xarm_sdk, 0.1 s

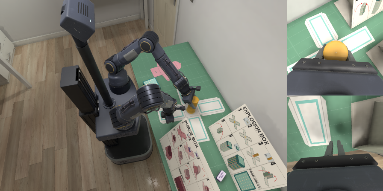R 343 -190 82, 0 -5 -100, 1 -100 5, 14. L 552 -113 105, 48 -31 -82, -54 -84 0, 55. Base. Camera 172 -635 1154, 4 53 -85, 98 -17 -6
right.set_servo_cartesian([342.6, -189.8, 82.3, 177.0, -0.1, 0.4])
right.set_gripper_position(104)
left.set_servo_cartesian([551.6, -112.7, 105.1, 179.9, -35.0, -32.5])
left.set_gripper_position(425)
base.move(0.0, 0.0, 0.0)

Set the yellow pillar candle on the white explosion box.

right.set_servo_cartesian([342.6, -189.9, 82.2, 176.9, -0.1, 0.4])
left.set_servo_cartesian([551.6, -113.4, 96.2, 179.9, -35.0, -32.5])
left.set_gripper_position(347)
base.move(0.1, 0.0, 0.0)
